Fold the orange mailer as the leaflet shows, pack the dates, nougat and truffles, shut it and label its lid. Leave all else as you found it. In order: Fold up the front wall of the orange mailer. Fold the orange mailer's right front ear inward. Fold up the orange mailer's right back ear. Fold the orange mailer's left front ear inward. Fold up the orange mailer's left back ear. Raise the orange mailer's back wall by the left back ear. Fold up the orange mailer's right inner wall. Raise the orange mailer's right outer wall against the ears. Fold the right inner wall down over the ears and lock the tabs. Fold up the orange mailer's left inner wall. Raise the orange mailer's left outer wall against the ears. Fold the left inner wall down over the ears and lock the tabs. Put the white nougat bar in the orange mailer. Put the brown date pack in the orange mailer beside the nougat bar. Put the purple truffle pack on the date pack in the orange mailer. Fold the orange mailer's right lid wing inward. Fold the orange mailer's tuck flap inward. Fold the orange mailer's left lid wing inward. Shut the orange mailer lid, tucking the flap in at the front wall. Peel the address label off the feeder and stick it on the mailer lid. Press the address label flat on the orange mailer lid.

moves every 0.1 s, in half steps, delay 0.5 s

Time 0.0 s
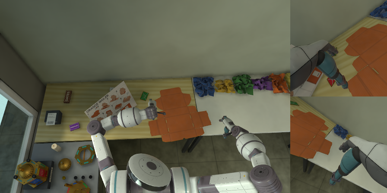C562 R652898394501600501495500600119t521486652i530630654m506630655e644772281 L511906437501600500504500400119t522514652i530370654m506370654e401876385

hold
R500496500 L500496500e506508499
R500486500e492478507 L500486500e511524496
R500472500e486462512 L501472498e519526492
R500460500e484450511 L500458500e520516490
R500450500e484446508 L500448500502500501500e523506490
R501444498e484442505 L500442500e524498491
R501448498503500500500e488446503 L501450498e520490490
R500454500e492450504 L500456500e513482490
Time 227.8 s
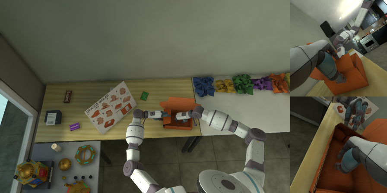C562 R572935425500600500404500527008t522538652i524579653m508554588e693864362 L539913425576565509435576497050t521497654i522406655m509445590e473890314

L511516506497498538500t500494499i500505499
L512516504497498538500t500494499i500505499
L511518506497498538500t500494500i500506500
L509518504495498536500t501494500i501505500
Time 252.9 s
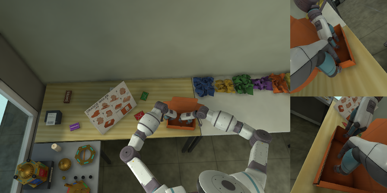C562 R582935424501600500403501526019t522528653i523582653m509554592e699862359 L547925425485599503402485490001t519459651i526431650m509445579e469865332

L497532498500508487500e497514488
L497532498500508487500e497516488
L495534496498508486500e501520488
L496536495498508486500
hold
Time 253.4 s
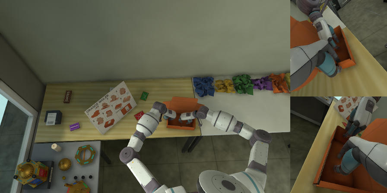C562 R582935424501600500403501526019t522528653i523582653m509554592e699862359 L546926425492600504400493494000t519458651i526431650m509445579e468868330

L500532497497504498500
hold
hold
L501534498t505482495i501510497m500499500
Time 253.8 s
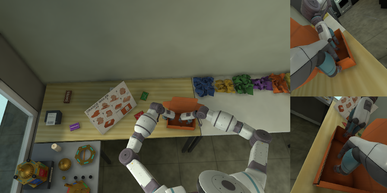C562 R582935424501600500403501526019t522528653i523582653m509554592e699862359 L546926425503600505400503499000t519457650i525431650m509445579e467870328

L501540498t505487497i501505499
L501544498t504490498i500502500
L502538501t504492498i500501500
L502530501t504493499i500500501
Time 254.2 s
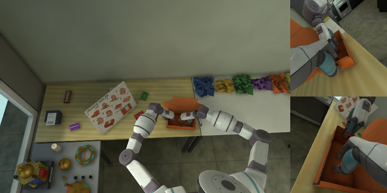C562 R582935424501600500403501526019t522528653i523582653m509554592e699862359 L546927425505600505400505500000t518457650i525430650m509445579e467870328

Lt503494499i499499501
Lt503495499i500499500
Li500499500
Lt503495499i500499500
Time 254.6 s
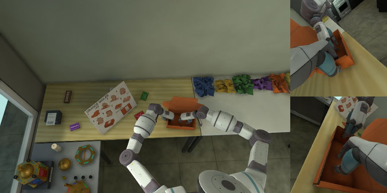C562 R582935424501600500403501526019t522528653i523582653m509554592e700862359 L546929424505600504400505501002t519458651i525428651m509444578e468871328

Lt502496499
hold
Lt502491498i500504499
L497528500497500498500t503482495i502513496m500501505
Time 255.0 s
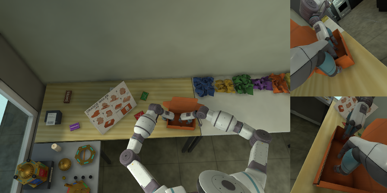C562 R582935424501600500403501526019t522528653i523582653m509554592e699862359 L546930424505600505400505501005t520460652i524425652m509443576e468871328

L497532500496500495500t504474491i503520493m500501504
L497534500496500495500t504474491i503519493
L497538500496500495500t504473491i503518493
Lm500501503
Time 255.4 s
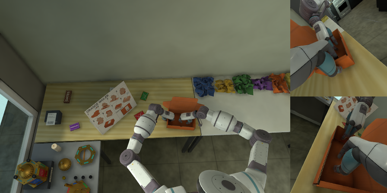C562 R582935424501600500403501526019t522528653i523582653m509554592e699862359 L546930425505600505400505501006t520460652i524425653m509443575e468871328

hold
hold
L497542500496500499500
L497546500494500501500t504479493i502510496m500501502
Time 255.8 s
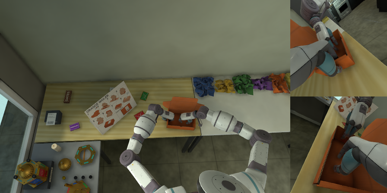C562 R582935424501600500403501526019t522529653i523582653m509554592e699862359 L546930425507600506400507501002t520459652i525430652m509443576e468872327

L497550500495500504500t503484495i501505498
L497552500495498504500t502488497i500502499
L497552500t502490498i499500500
Lt502492498i499498501
Lt502492498i499497501
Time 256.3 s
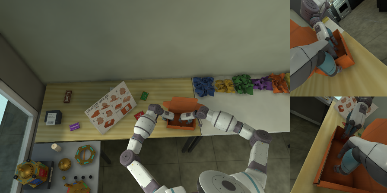C562 R582935424501600500403501526019t522529653i523582653m509554592e699862359 L546930425505600506400505501002t520459652i525430652m509443576e468871328

Lt502492499i499497501
Lt502493499i500498501
Li500498501
Lt502493498i500499500
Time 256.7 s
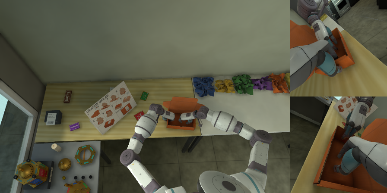C562 R582935424501600500403500526019t522529653i523583653m509554592e699862359 L547930425502600506400502501004t520461653i525430652m509444574e469871328

Lm500500506
hold
hold
Lt502493499m500500507
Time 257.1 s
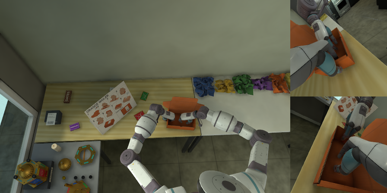C562 R582935424501600500403500526019t522529653i523582653m509554592e699862359 L547931425502600506400502501007t520462653i524425653m509444573e469871328

Li499500500
hold
hold
hold
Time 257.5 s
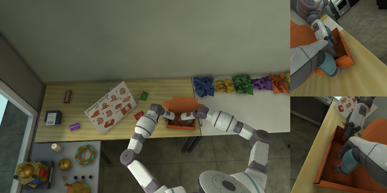C562 R582935424501600500403500526019t522529653i523582653m509554592e699862359 L547931425502600506400502501008t520463653i524424653m509444573e469871328

hold
hold
hold
Lt502490498i501503499m499501507
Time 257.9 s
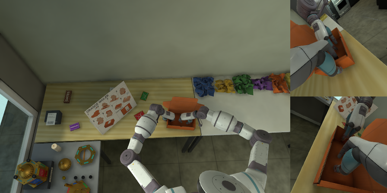C562 R582935424501600500403500526019t522529653i523582653m509554592e699862359 L547931425502600506400502501009t520463653i524423654m509444573e469871328

Lt503481495i502512497m499501508
Lt504471490i504521492m500501507
Lt505470489i504522491m500501506
Lt505468489i504522491m500500505
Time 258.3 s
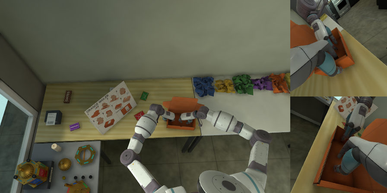C562 R582935424501600500403500526019t522529653i523582653m509554592e700862359 L547931425502600506400502501009t520463653i524423654m509444574e469871328

hold
Lm500500504
hold
L493540500
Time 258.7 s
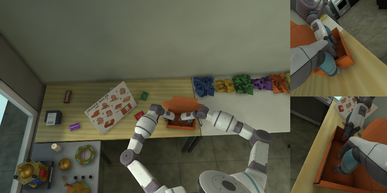C562 R582935424501600500403500526019t522529653i523582653m509554592e700862359 L547931425502600506400502501006t520461653i525426653m509444575e469871328

L493534500
L493528500494502495500
L493520500
L493514500493500492500
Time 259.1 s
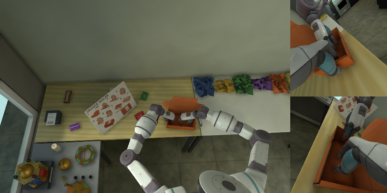C562 R582935424501600500403500526019t522529653i523582653m509554592e700862359 L547931425502600507400502500006t520461653i525427653m509444575e468871328

L494514501
hold
hold
hold
